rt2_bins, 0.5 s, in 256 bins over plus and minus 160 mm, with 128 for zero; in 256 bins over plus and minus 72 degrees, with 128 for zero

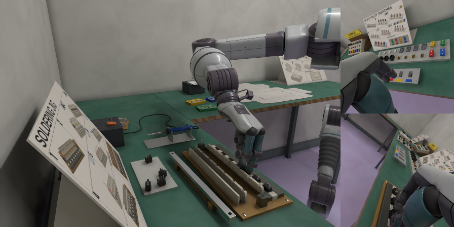R 672 -344 844, 22 8 -97, 68 71 21, 0, tips 21 45 153, 24 74 155, 9 56 78. L 718 -23 1033, 0 0 -100, -100 0 0, 119, tips 22 14 152, 30 -130 154, 6 -130 154. Camera 1232 -228 1174, -80 -50 -32, -52 85 -3

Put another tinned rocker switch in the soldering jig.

0 128 129 126 124 128 128 255 128 128 128 128 128 128 128 128 128 128 128 128 128 128 128 0 128 128 128 128 128 128 128 128 128
